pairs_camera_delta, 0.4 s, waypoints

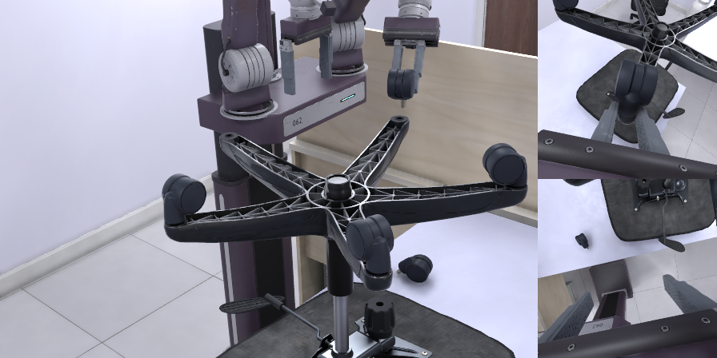R 86 -214 1671, 6 90 44, -68 36 -63, 110. L 280 -191 1586, -15 97 -19, -95 -8 31, 29. Camera 1123, -6 -90 -44

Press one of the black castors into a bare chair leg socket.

R: position x=+0 y=+0 z=+0 rotation rx=-0.1 ry=+0.0 rz=+0.0 | L: position x=-6 y=+4 z=-1 rotation rx=-0.4 ry=+0.6 rz=+0.9 grip=-29
